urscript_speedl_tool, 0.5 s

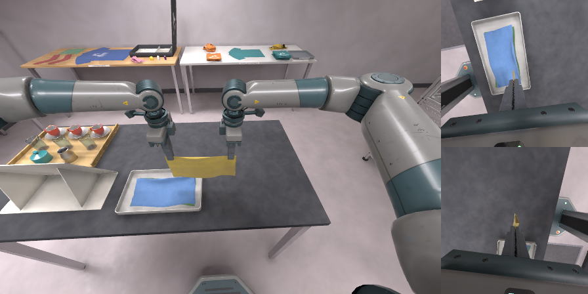R 41 483 424, 0 100 0, 1 0 -100, 2. L -197 483 420, 1 100 1, -1 -1 100, 2. Base. Camera 683, 0 72 70, 100 0 0

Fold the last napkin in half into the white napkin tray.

speedl(in_tool([-0.145, 0.082, 0.001, -0.02, 0.00, -0.03]), a=5) # right
rq_move(248) # right
speedl(in_tool([0.146, -0.087, 0.001, 0.01, 0.01, -0.02]), a=5) # left
rq_move(248) # left
set_base([0.000, 0.000, 0.000])
